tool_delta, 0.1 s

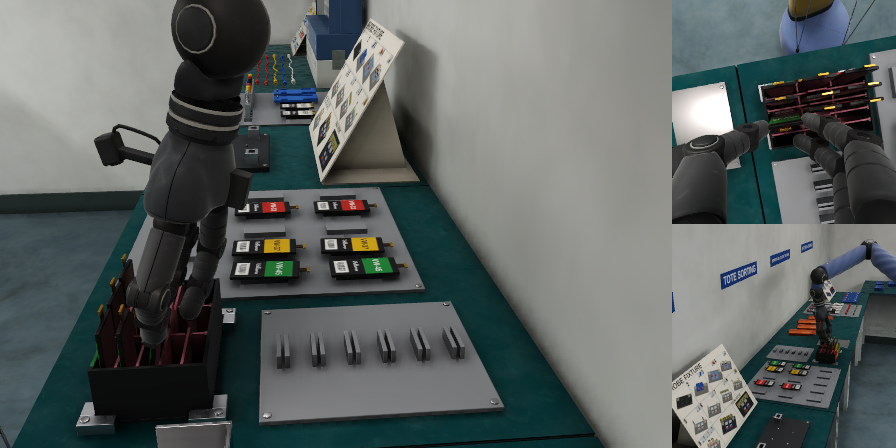R -158 314 539, -26 97 1, 14 3 99, 35, tips 0 -30 176, 15 32 178, -15 24 176. Camera 416, 0 39 92, 100 0 0

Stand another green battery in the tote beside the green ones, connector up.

R499500506499497500485t500507498i500490497m500500500
